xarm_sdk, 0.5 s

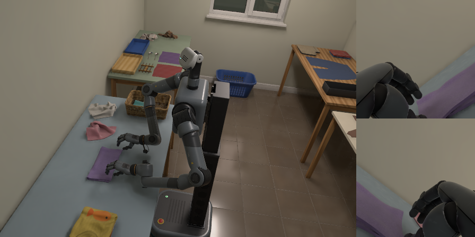R 452 44 854, 64 -1 -77, 77 0 64, 27, tips 17 25 123, 25 69 124, 6 68 124, -15 69 121. L 433 277 854, 64 0 -77, -77 0 -64, 27, tips 17 -25 123, 25 -69 125, 6 -69 125, -15 -69 121. Base. Camera -18 1423 2098, 7 -82 -57, -98 -15 9
right.set_servo_cartesian([451.7, 44.5, 853.8, 140.5, 0.4, 89.9])
right.set_gripper_position(242)
right.move_thumb(17.0, 24.8, 123.4)
right.move_index(25.5, 68.6, 124.5)
right.move_middle(5.6, 68.5, 124.2)
right.move_ring(-14.5, 68.8, 121.1)
left.set_servo_cartesian([432.8, 277.1, 854.3, -140.2, 0.1, -90.3])
left.set_gripper_position(241)
left.move_thumb(16.8, -24.9, 123.3)
left.move_index(25.5, -68.5, 124.8)
left.move_middle(5.6, -68.8, 124.6)
left.move_ring(-14.6, -69.0, 120.7)
base.move(0.0, 0.0, 0.0)

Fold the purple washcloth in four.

right.set_servo_cartesian([450.6, 40.1, 895.3, 148.7, 0.5, 102.1])
right.set_gripper_position(241)
right.move_thumb(16.9, 24.3, 123.7)
right.move_index(25.6, 68.4, 124.4)
right.move_middle(5.6, 68.6, 124.2)
right.move_ring(-14.8, 68.9, 121.1)
left.set_servo_cartesian([427.1, 280.4, 895.3, -148.6, 0.2, -102.6])
left.set_gripper_position(239)
left.move_thumb(16.8, -25.1, 123.3)
left.move_index(25.6, -68.4, 124.8)
left.move_middle(5.6, -69.3, 124.3)
left.move_ring(-14.9, -69.1, 120.7)
base.move(-0.1, 0.0, 0.0)
